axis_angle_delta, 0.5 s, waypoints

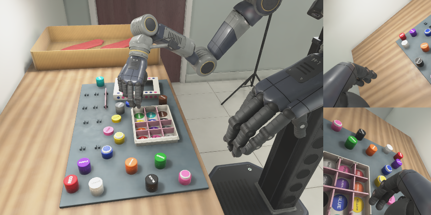R 545 -5 77, 2 7 -100, 41 91 8, 14, tips 15 32 125, 23 61 126, 6 61 125, -10 40 64, -22 40 58. L 375 389 260, 0 0 -100, -100 0 0, 96, tips 15 12 123, 21 -106 124, 4 -106 125, -13 -107 122, -28 -104 102. Base. Camera 591 648 513, -15 -80 -57, -99 17 3

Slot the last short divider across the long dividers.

right position: 5.6 -6.5 0.0; rotation: -0.05 0.04 -1.00 33.8; gripper: 1.4; thumb: 0.0 0.0 0.0; index: 0.0 0.0 0.0; middle: 0.0 0.0 0.0; ring: 0.0 0.0 0.1; little: 0.0 -0.1 0.2
left position: 0.0 0.0 0.0
base: 0.0 0.0 0.0
